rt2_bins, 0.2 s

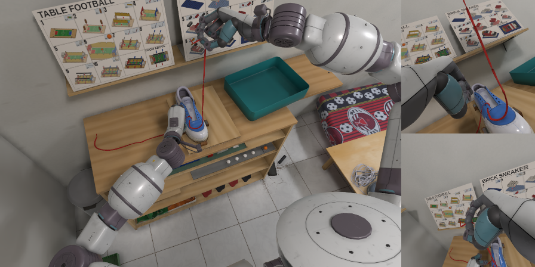R 773 36 1342, 14 81 -57, 99 -11 8, 0, tips 25 50 133, 31 63 135, 9 56 79. L 818 101 953, 59 -33 -74, -74 16 -66, 0, tips 30 -54 100, 26 -60 154, 8 -54 93. Base. Camera 176 271 1826, 51 -20 -84, -37 -93 0

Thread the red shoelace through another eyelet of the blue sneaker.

0 128 128 128 128 128 128 255 128 128 128 128 128 128 128 128 128 128 128 128 128 128 128 255 128 128 128 128 128 128 128 128 128 128 128 128
